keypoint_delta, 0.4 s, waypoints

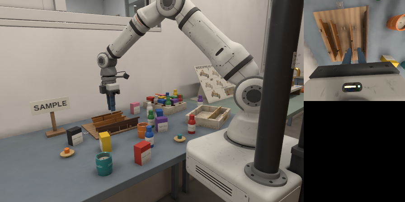R -200 259 880, 1 100 -1, 60 -1 -80, 18. Base. Camera 368, -1 25 97, 100 3 0

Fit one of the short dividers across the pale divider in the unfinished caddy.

R487520498497500501497500501 B500500500
